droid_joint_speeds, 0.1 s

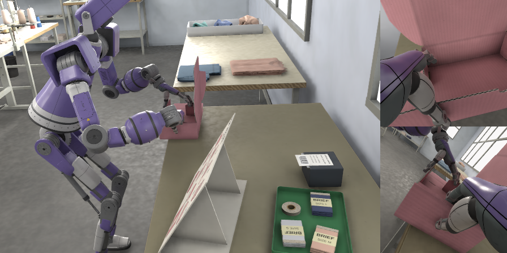R joints 46 38 -21 101 95 -74 -65, 439 -107 850, 4 39 -92, 4 92 39, 6, tips 16 39 125, 24 61 125, 6 60 125, -11 47 61. L joints 19 28 -10 137 27 -73 42, 403 116 852, 5 -45 -89, -100 -5 -3, 96, tips 0 -3 124, 21 -129 107, 5 -135 105, -14 -133 103. Torso joints 415. Base. Camera 628 -1618 1579, -8 90 -43, 100 6 -5

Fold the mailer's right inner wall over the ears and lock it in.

[0.06, -0.03, -0.03, -0.10, 0.07, -0.09, 0.03, 1.00, 0.000, 0.000, 0.000, 0.000, 0.000, 0.000, 0.000, 0.000, 0.000, 0.000, 0.000, 0.000, 0.00, 0.00, 0.00, 0.00, 0.00, 0.00, 0.00, 0.00, 0.000, 0.000, 0.000, 0.000, 0.000, 0.000, 0.000, 0.000, 0.000, 0.000, 0.000, 0.000, 0.000, 0.000, 0.000, 0.00]
